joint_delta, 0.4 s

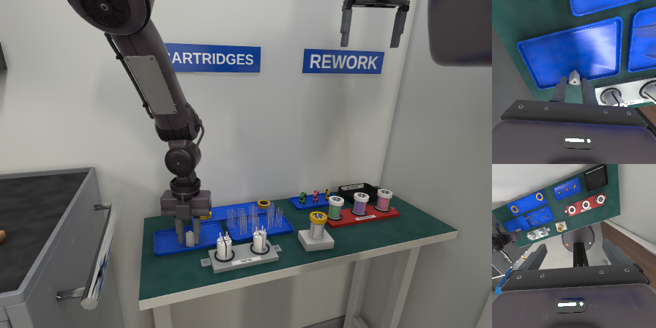R joints 153 -5 -137 100 -25 54 -160, 443 30 496, 0 0 -100, 0 -100 0, 110. L joints 48 67 -96 78 -43 -6 -85, 360 458 35, -1 0 -100, -7 -100 0, 28. Torso joints 923. Base. Camera -216 367 439, 94 -8 -34, -8 -100 2

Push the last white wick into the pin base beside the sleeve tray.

R500500500500500500500500 L512495476495511505506500 B500500500
